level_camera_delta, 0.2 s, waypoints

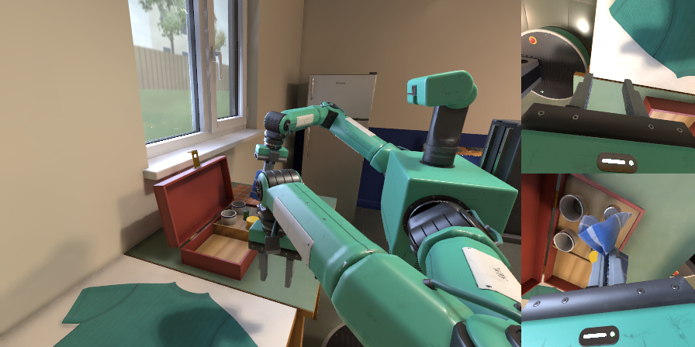R 29 309 879, -15 99 1, 96 15 25, 5. L 42 384 445, 1 100 0, -94 1 34, 44. Base. Camera 516, 1 31 95, 100 -2 0

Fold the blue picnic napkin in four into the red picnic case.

R458500467498523505502 L494503469499500500500 B500500500
